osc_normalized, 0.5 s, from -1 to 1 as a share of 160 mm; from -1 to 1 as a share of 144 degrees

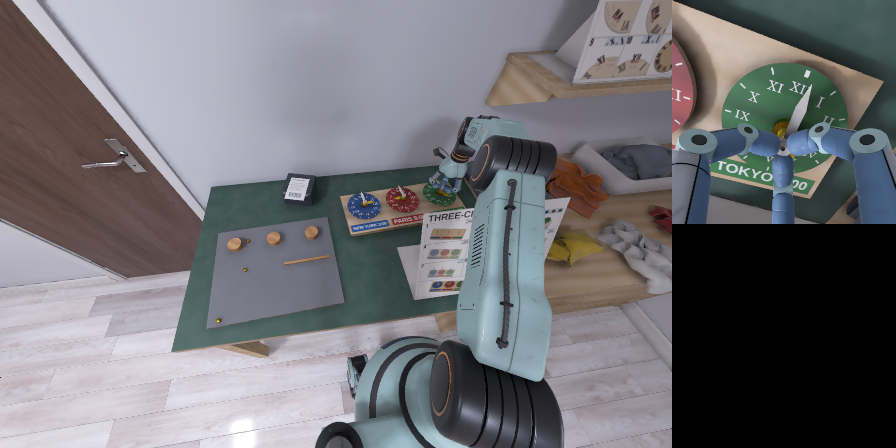R 604 -299 74, 0 0 -100, -12 -99 0, 9, tips 0 -12 132, 11 6 132, -11 6 132. Base. Head -7 56. Camera 40 201 733, 56 -7 -83, -13 -99 0

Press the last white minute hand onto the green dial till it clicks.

[-0.001, 0.001, -0.022, 0.000, 0.000, 0.000, 1.00, 0.000, 0.000, 0.000, -0.005, -0.005, -0.006, 0.000, 0.000, 0.000, 0.000, 0.000, 0.000, 0.000, 0.000]
